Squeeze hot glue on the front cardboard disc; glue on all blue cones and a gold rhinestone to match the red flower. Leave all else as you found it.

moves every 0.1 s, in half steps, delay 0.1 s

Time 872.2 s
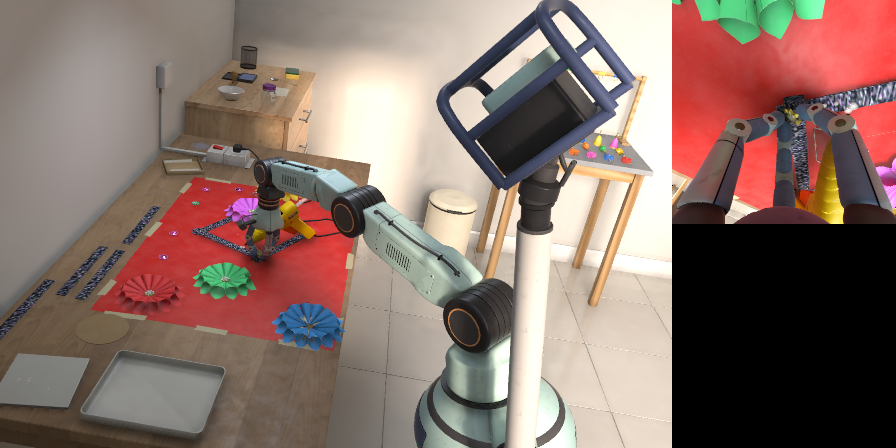C527 R480739655500600500473500596011t500492647i521512649m493505647e535665588

Ri499500499
Ri499499499
hold
Ri499499499
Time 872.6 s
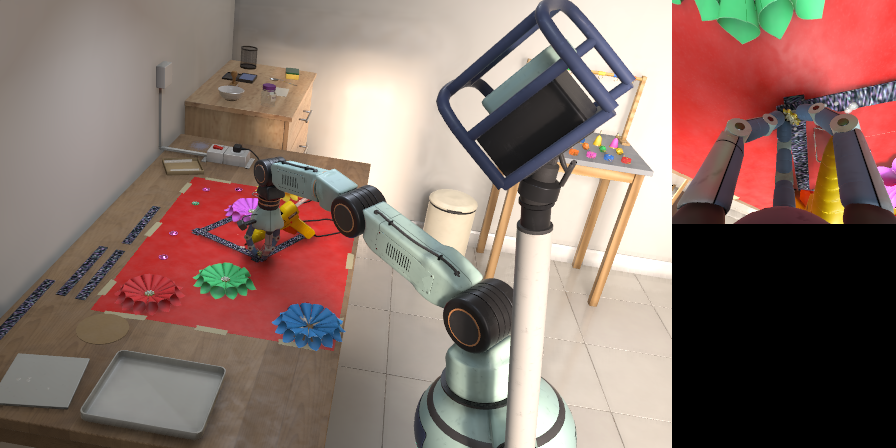C527 R480739655500600500473500596011t500492647i521512648m493505647e535665588

hold
hold
hold
hold
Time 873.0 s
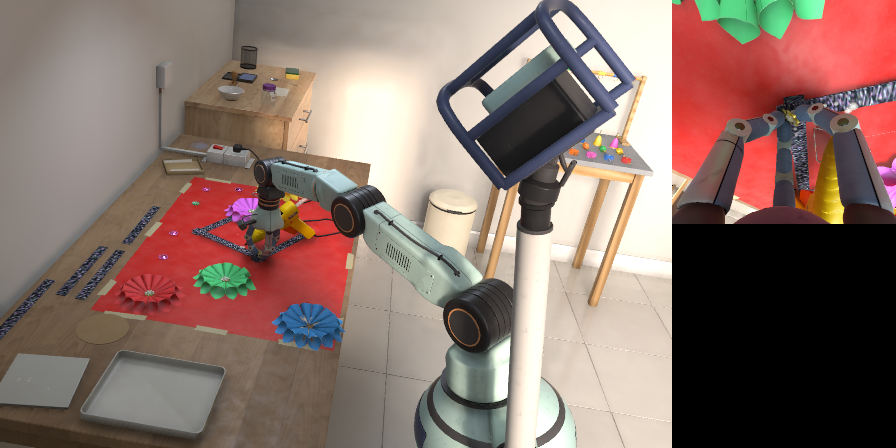C527 R480739655500600500473500596010t500492647i520511647m493505647e535665588

hold
Ri502502499
hold
Ri502502499
Ri503502500
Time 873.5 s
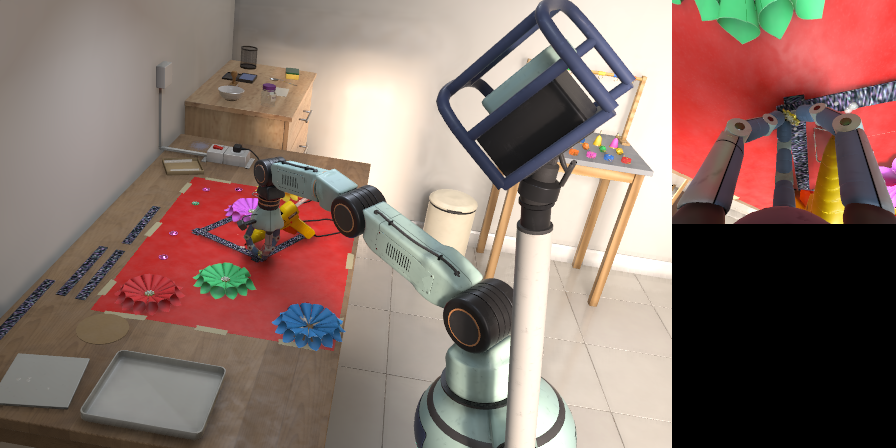C527 R480739655500600500473500596012t500492647i521513646m493505647e535665588

Ri504502500
Ri504502501
Ri504502500
Ri504502500
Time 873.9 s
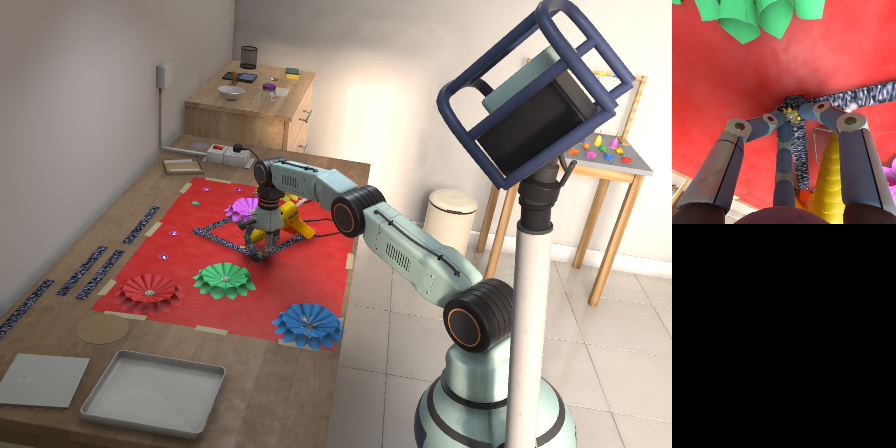C527 R480739655500600500473500596015t500492647i525515646m493505647e535665588

Ri504502500
Ri505502500
Ri505502500
Ri504502500
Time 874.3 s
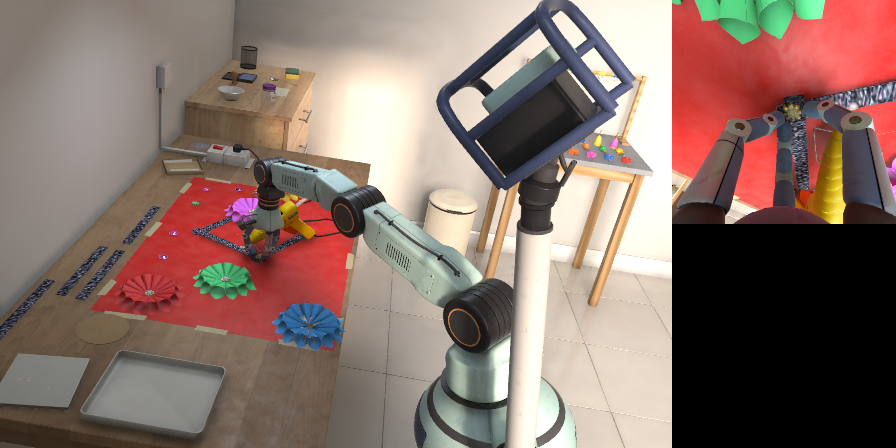C527 R480739655500600500473500596018t500492647i530517646m493505647e535665588

hold
hold
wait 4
R500496500
R500492500500498500500
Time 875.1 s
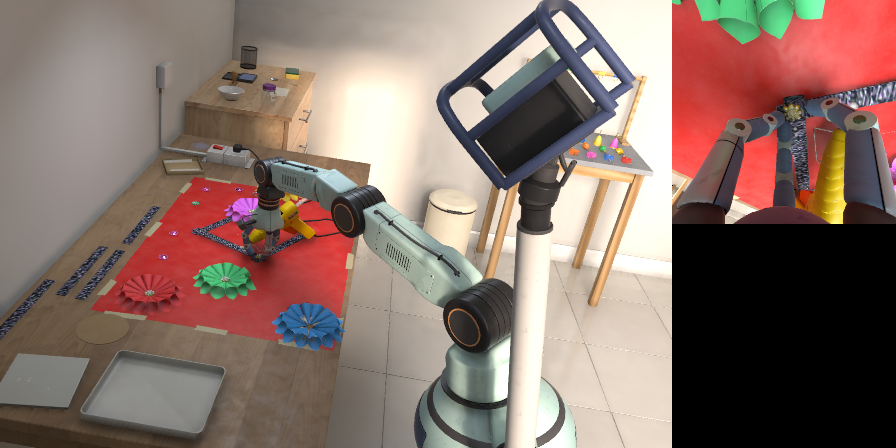C527 R480739655500600500473500596020t500492647i533519646m493505647e535665588

R500488500
R500488500
R500490500
R500494500
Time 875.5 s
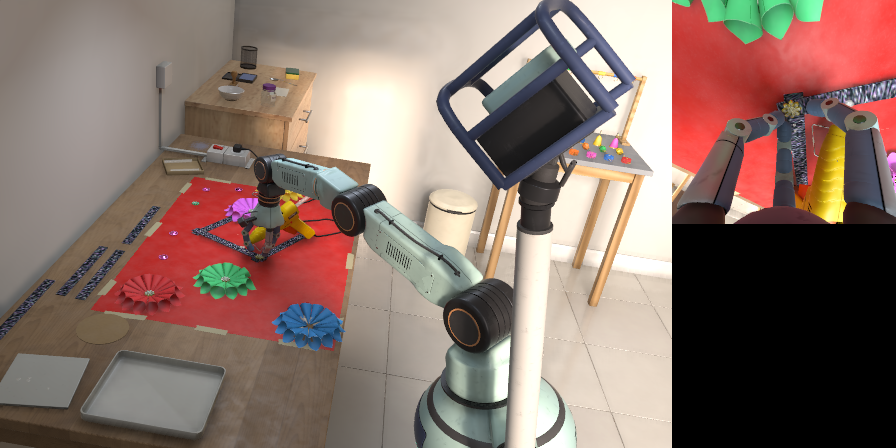C527 R480737655500600500472500596020t500492647i533519646m493505647e535664588

hold
hold
hold
R496500500500496500500t500484497i495498486m488507486
R493502501499490502500t500480491m487507485
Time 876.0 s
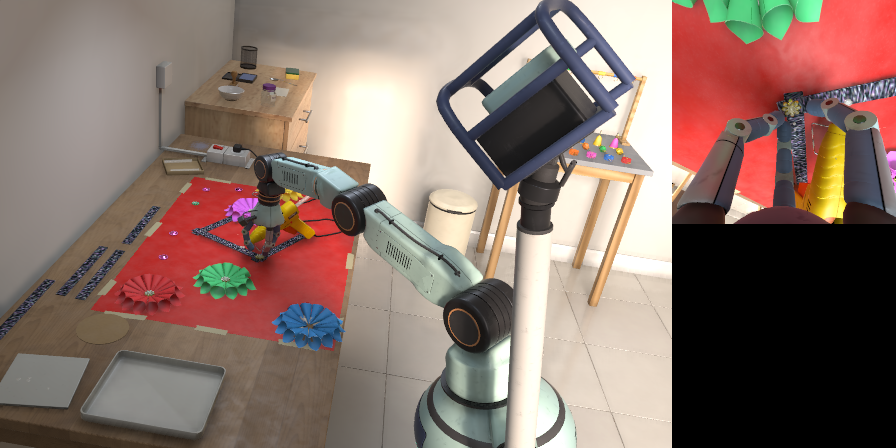C527 R480736655500600500472500596020t500492647i533518646m493505647e535665588

R492504503499488502500t500478486i495497488
R492500503501488503500i493496496
R490502503501488503500t500498494i497498499
R493500501501488503500t500503498i496497500
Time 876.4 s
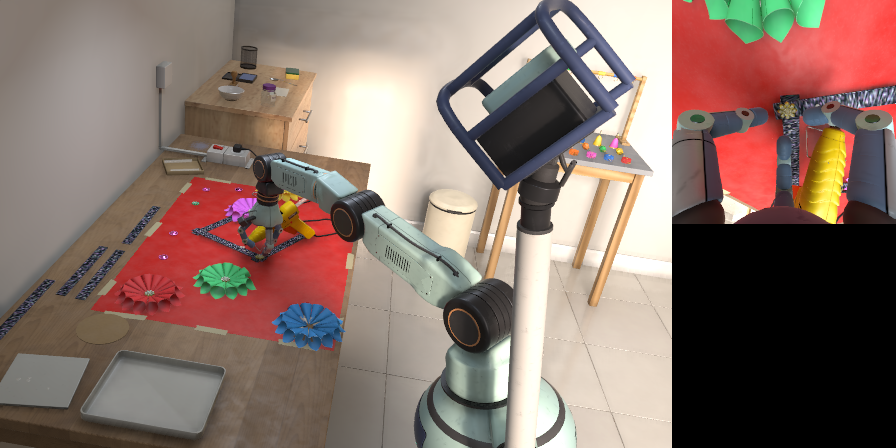C527 R478736655498600500463499593038t500469633i524514633m481511632e535670589

R496502500t500505499i496498500
Rt500501501i499500500m501500500
Rt500500499i494497498m504498498
Rt500504500i499499500m500500501
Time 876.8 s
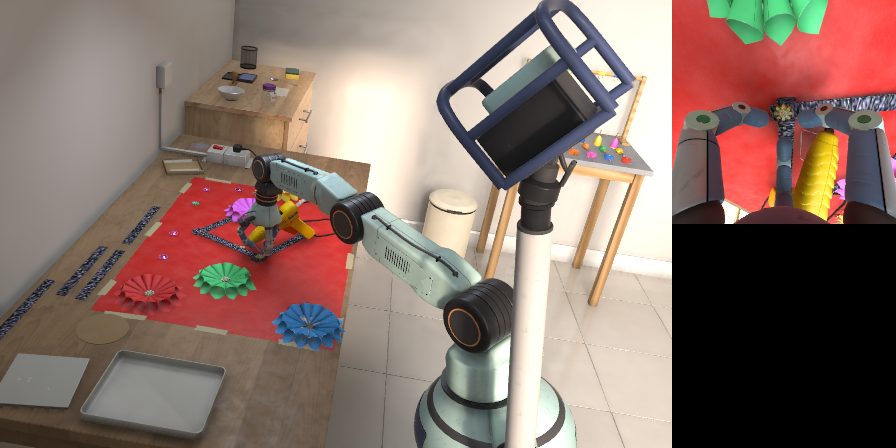C527 R477737655497600500460499591034t500473633i521513633m480512632e535670589

Rt500503499i497498499m502499499
Rt500505498i496497498m504498498
Rt500501500i501500500m499501500
Ri502501501
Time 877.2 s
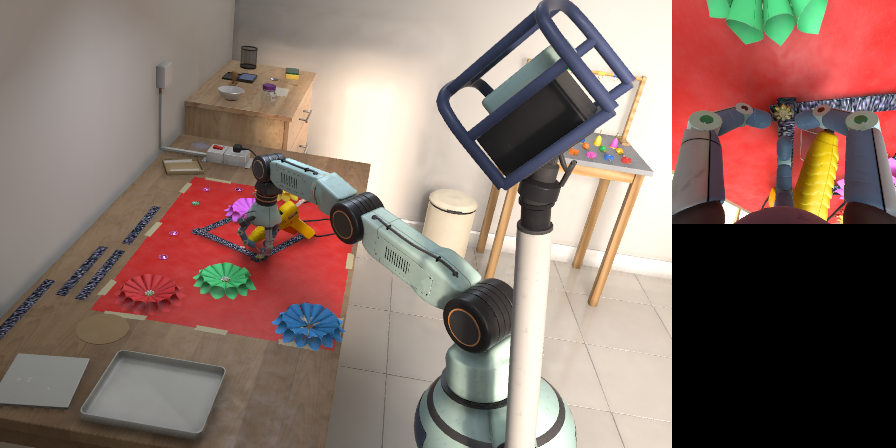C527 R477737655497600500460499592026t500477631i517510631m483510631e535670589

R500502500
R499506502
R499512502m499500501
R500518500
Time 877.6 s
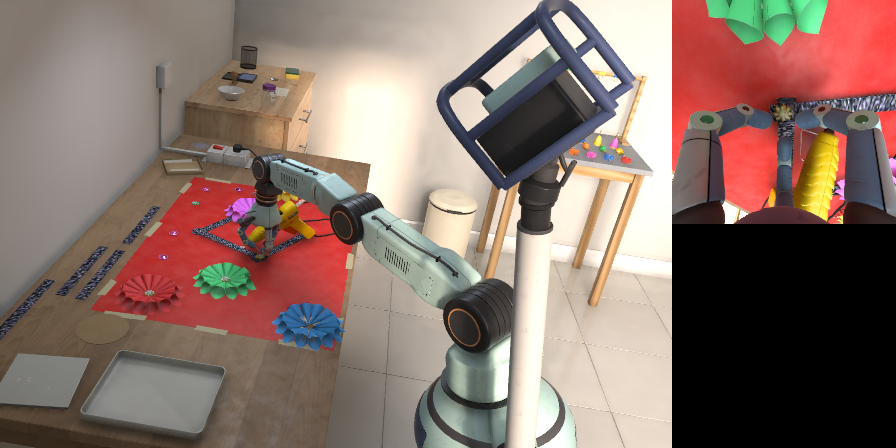C527 R477738656497600500460499592030t500477632i520511632m481512632e535672589

R500518500
R500516500
R499516502
R500512500
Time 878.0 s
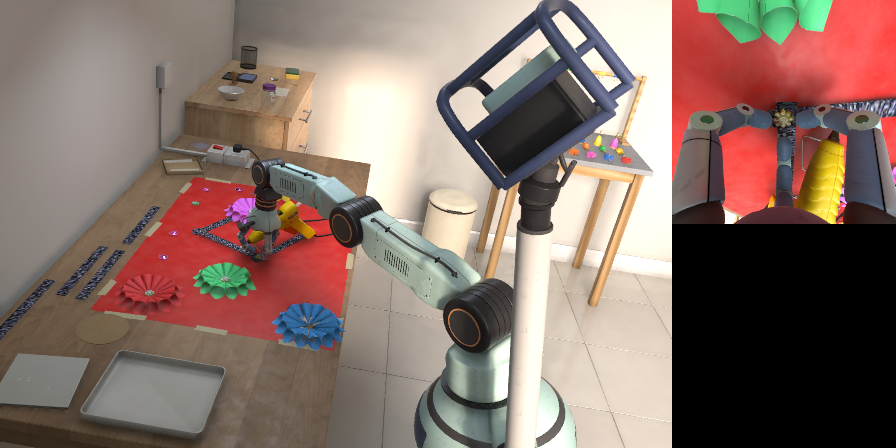C527 R477741656497600500460499592030t500477632i520511632m480512633e535674589

R500510500
R500506500
R500508500
hold
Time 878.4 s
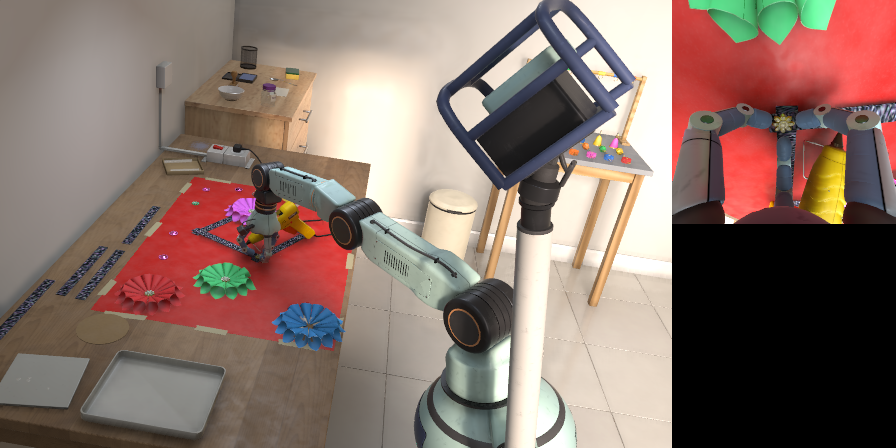C527 R477743656497600500460499592030t500477632i520511632m480512633e535674589

R500502500
hold
hold
R500500500500498500500t500501500i499499499m502499499
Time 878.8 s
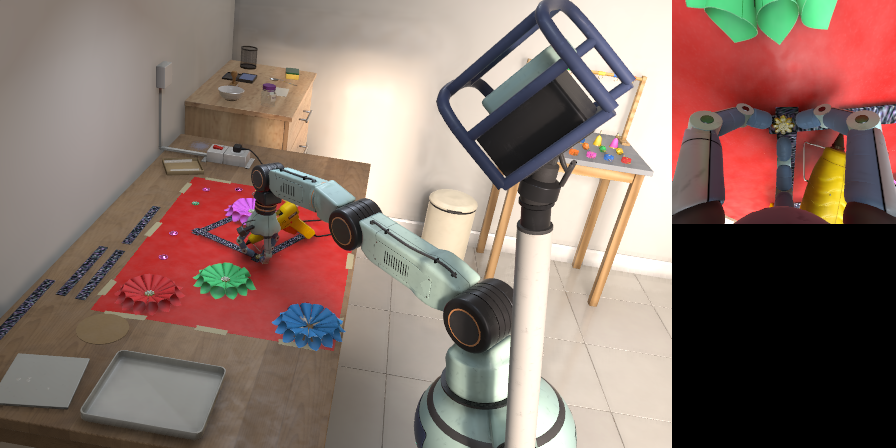C527 R477744656497600500460499592030t500477632i520511632m480512633e535674589

Rt500502499i497499498m503498498
hold
Rt500502499i498499499
R502500501500494500500t500501500i499499500m501499500
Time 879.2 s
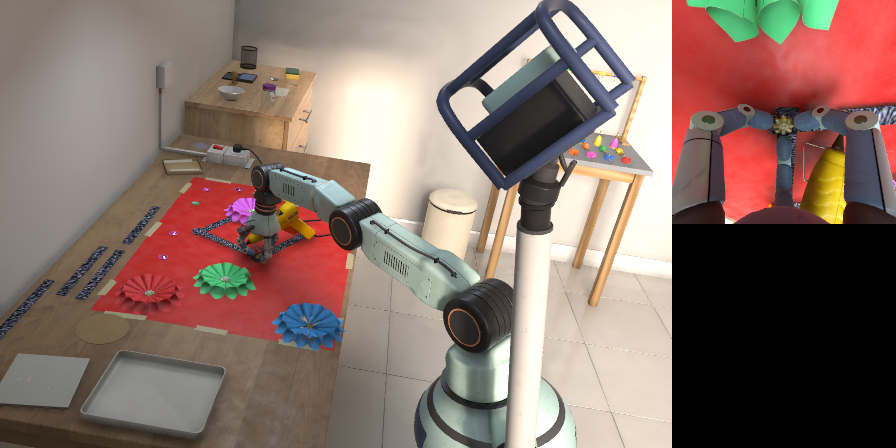C527 R477744656497600500459499591025t500479631i518510631m483510631e535674589

R506502500500490500500t500499501i501500501m499500501
R509500499500492500500t500501500i499499500m501499500
R509500499t500500501i500500501m500500501
R509500499t500502500i498499500m502499500
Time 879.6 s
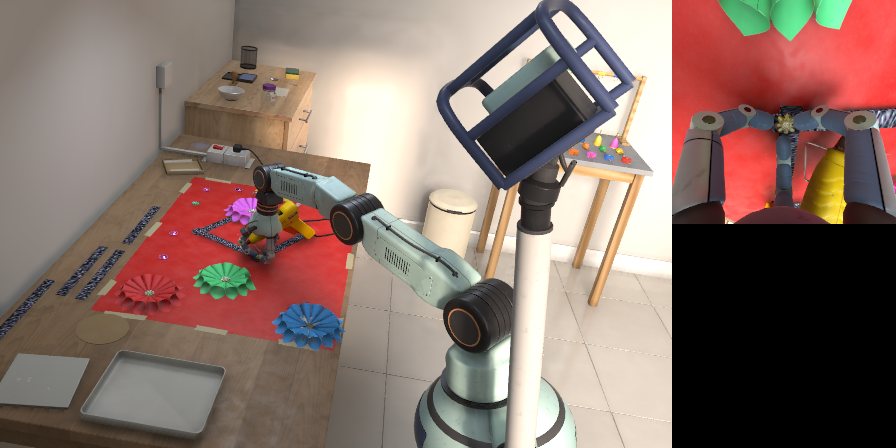C527 R478744656497600500454499589024t500479632i517510631m483509631e535670589

R509500499
R508500501500500504500m502499499
R506502500499500508500t500501500i498499500
R506500500501500509500t500499501i501501501m499501501
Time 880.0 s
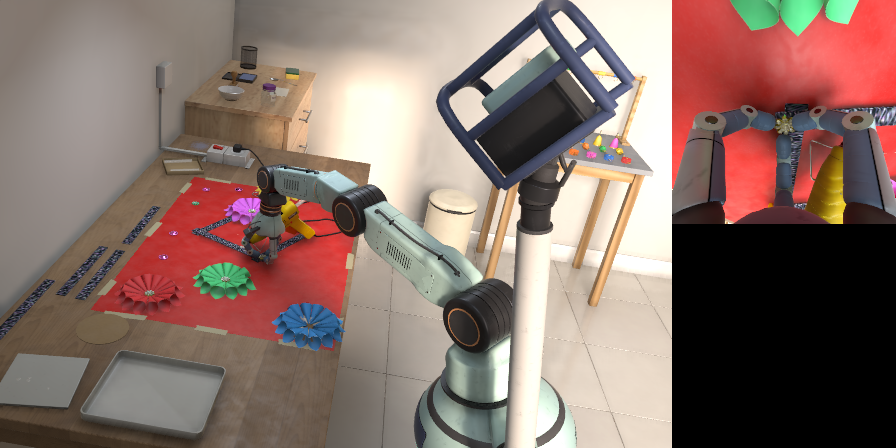C527 R480744656494600500454497589021t500481632i516509631m485509631e536663588

R504502500501500509500t500500501i501501501
R503500499500500506500
R500500500i500500501
hold
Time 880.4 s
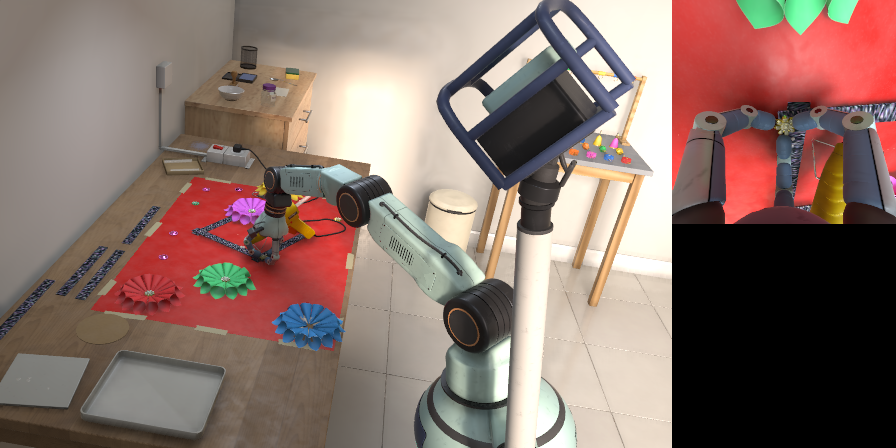C527 R481744656490599500454495589022t500481633i517510632m484509632e537659588

hold
hold
R500500500502500501500
R500500500502502501500
hold
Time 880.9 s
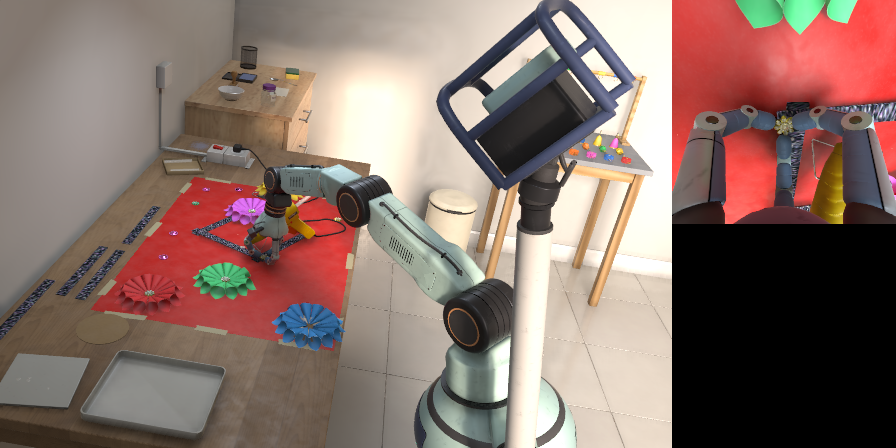C527 R480744656490599501455494589022t500481633i516509633m484509632e537658588

hold
hold
Ri501500500
Rt500505500i496497500m504498500
hold
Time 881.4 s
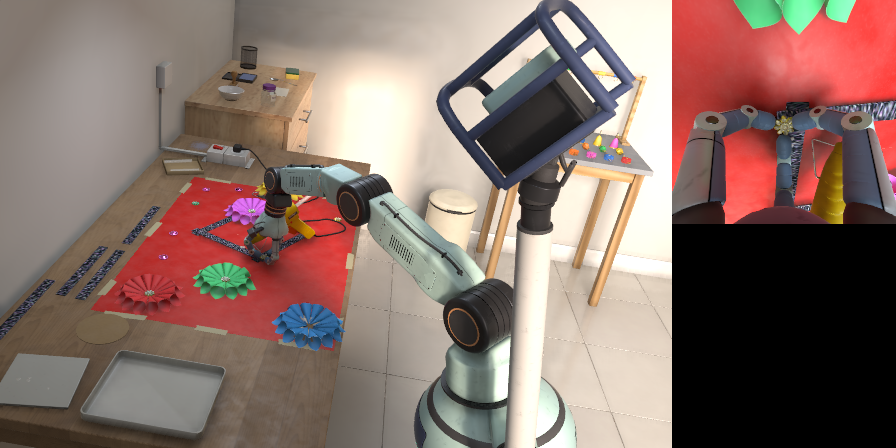C527 R480744656490599501455494589021t500481633i516509633m484509632e537658588

Rt500505500m504498500
R500502500t500501499i499500499m501500499
Rt500502498i497498497m502499498
hold
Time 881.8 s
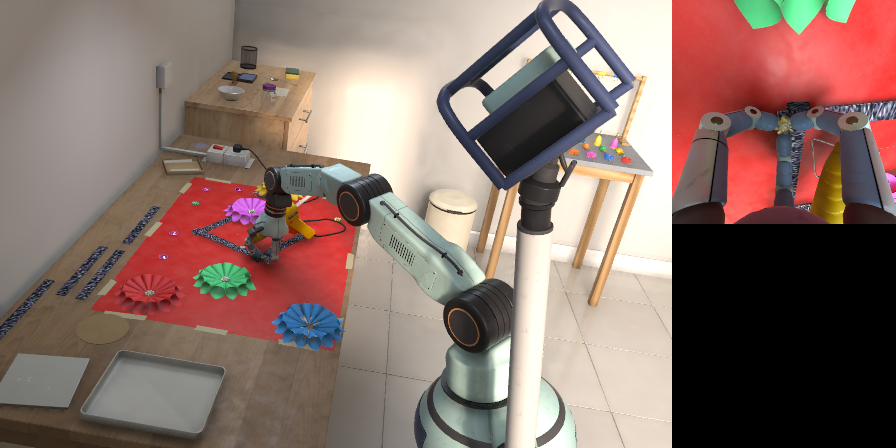C527 R481744656490599501455494589017t500484633i515508633m486508633e537658588

hold
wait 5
R500500500499500497500
R500498500499500493500
R498500499499500491500
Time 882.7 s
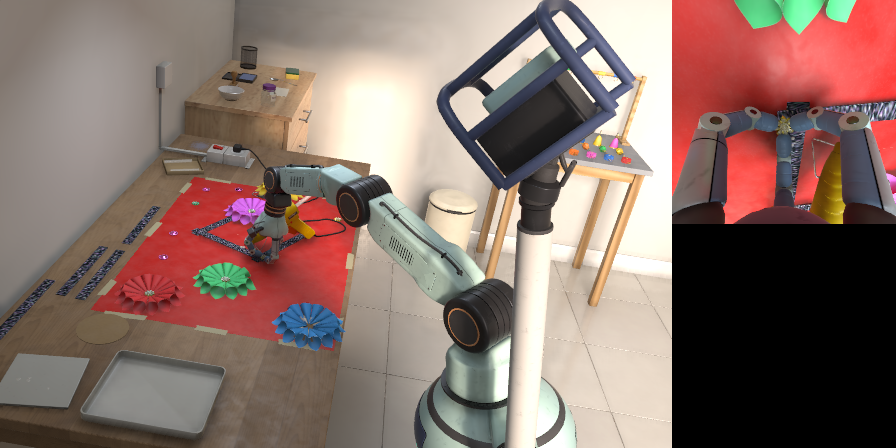C527 R481744656492600500455496589016t500484633i514508632m486508632e537660588

R498500499499500491500
R500498500501500492500
R500498500500500494500
R500498500
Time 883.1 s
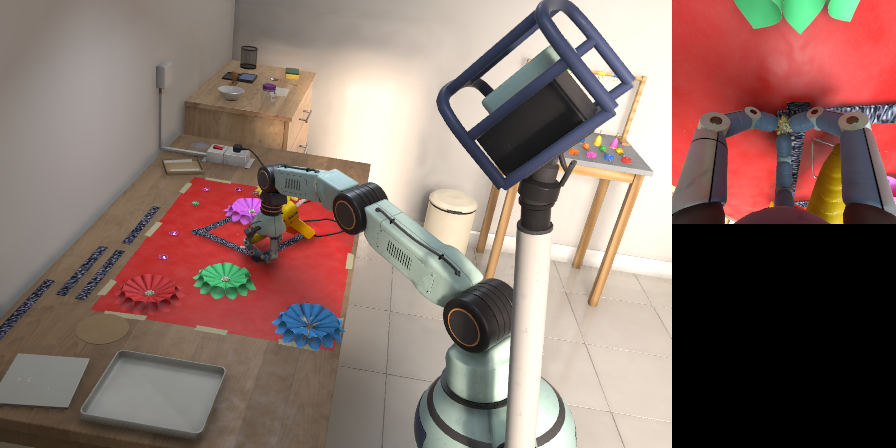C527 R481743656498600500455499589016t500484633i514507632m486508632e535665588

R500498500
hold
hold
hold
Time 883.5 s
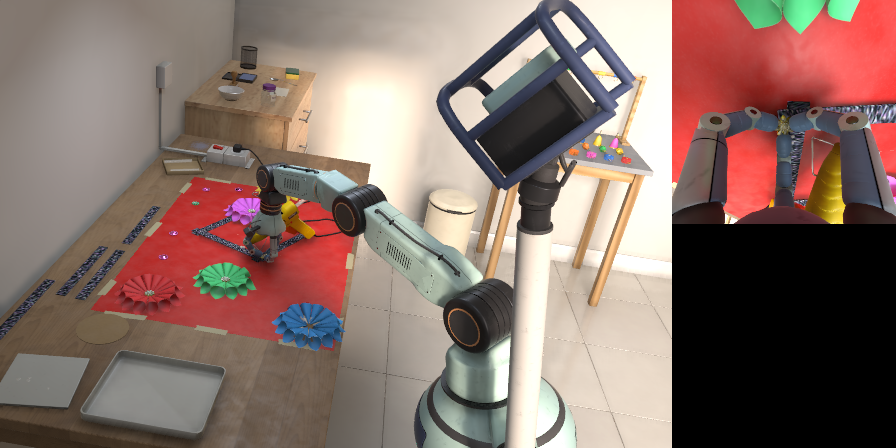C527 R481743655498600500455499589016t500484633i514507632m486508632e535665588

R500498500
R500496500
R500496500
R500496500
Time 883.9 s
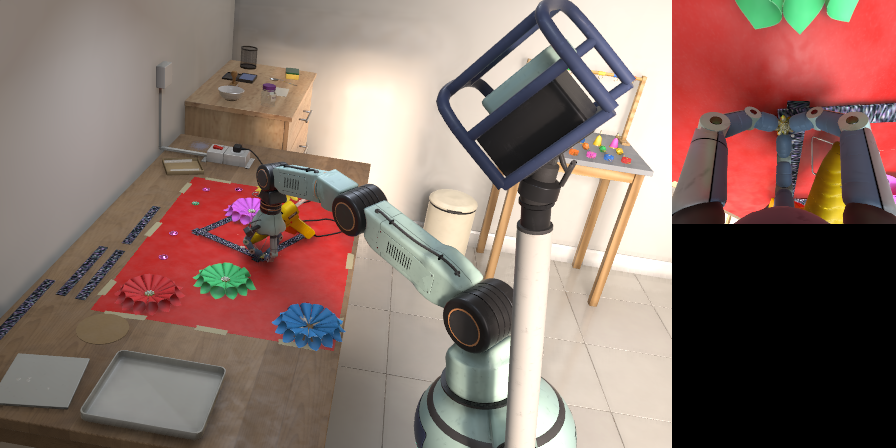C527 R481743656498600500455499589016t500484633i514507632m486508632e535664588

hold
Ri498500500
hold
hold
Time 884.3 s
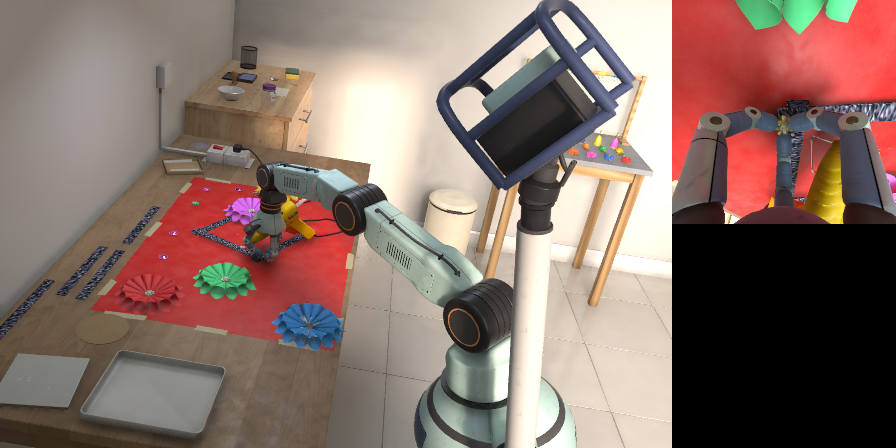C527 R481742656498600500455499589016t500484633i514508632m486508632e535664588

hold
R500502500
hold
R500502500
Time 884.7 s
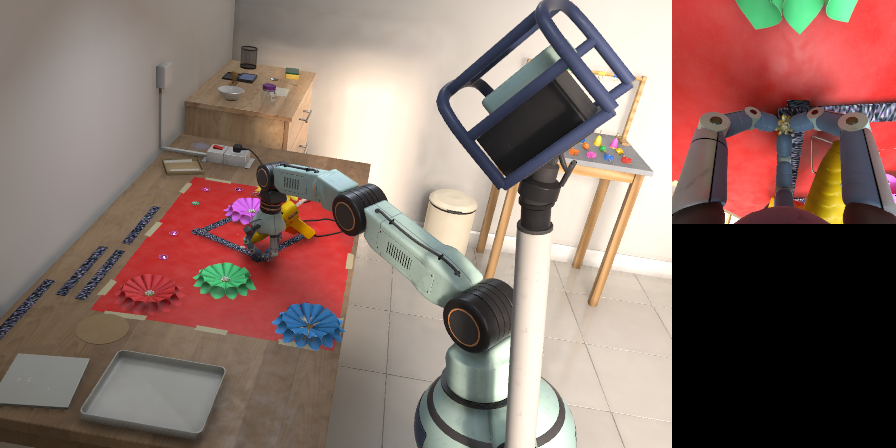C527 R481742656498600500455499589016t500484633i514508633m486508632e535664588

R500502500
hold
R500502500i498498499
R500504500
hold
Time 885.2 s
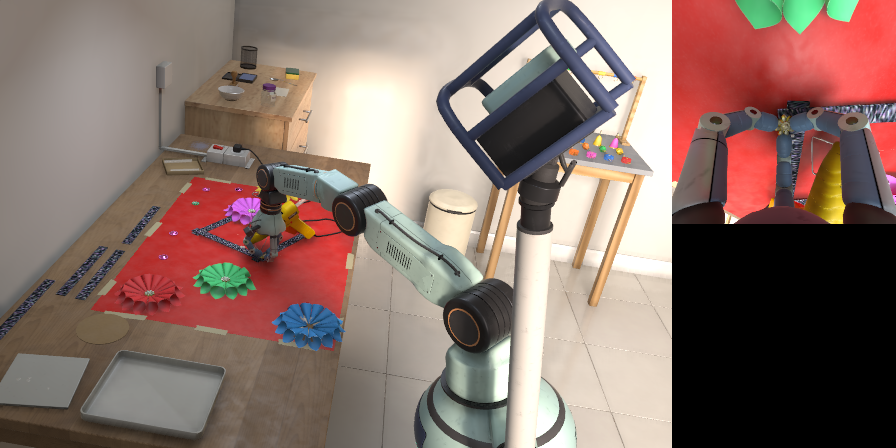C527 R481743655498600500455499589016t500484633i514508633m486508632e535665588

hold
hold
R500502500
hold
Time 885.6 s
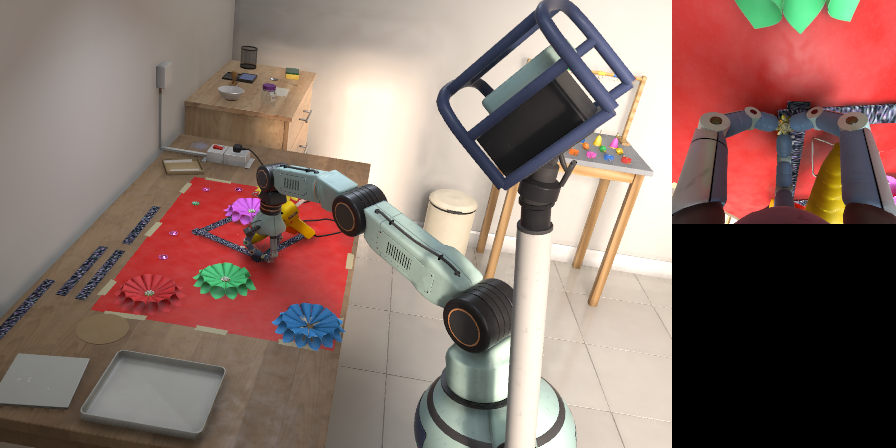C527 R481743655498600500455499589016t500484633i514508633m486508632e535665588

hold
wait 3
Rt500501499i499499499m501499499
Rt500499500i499500500m501500500
R500502500t500498500i502501500m498501500
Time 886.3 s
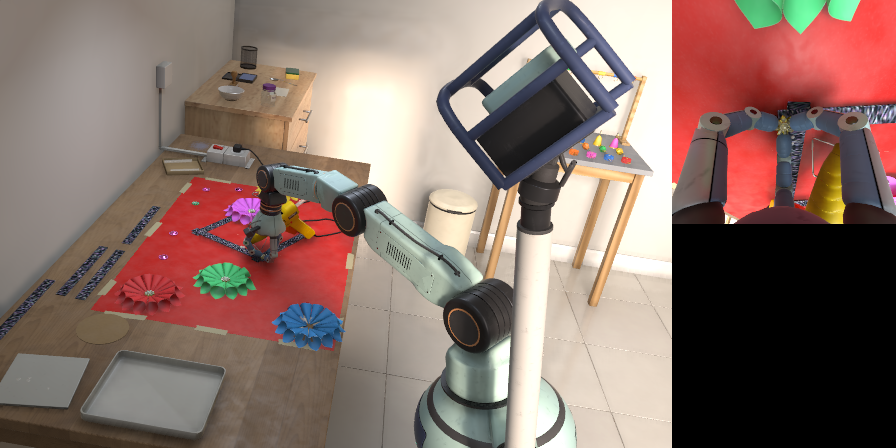C527 R481743655498600500455499589016t500484632i514508633m486508632e535665588

Rt500497500i503502500m497502500
hold
Rm499501500
R500500500499500502500
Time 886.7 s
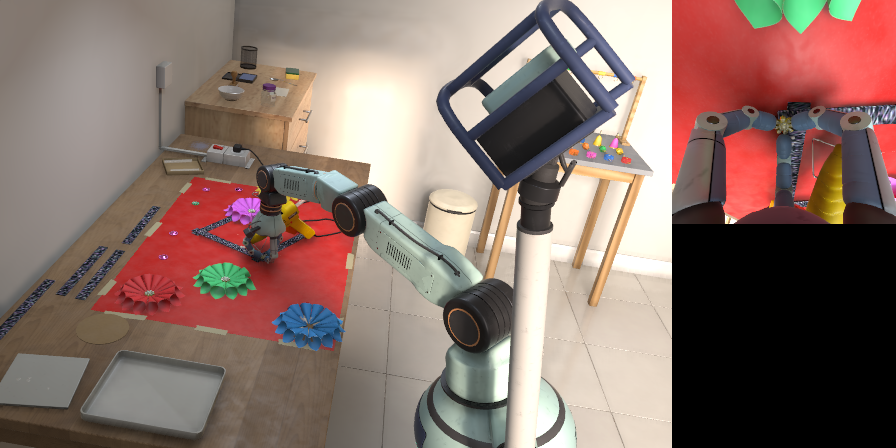C527 R481744655498600500455499589022t500481633i516509633m483510632e535665588

R500500500500500506500
R500502500501500509500
R502502501501500509500
R502502501501500507500
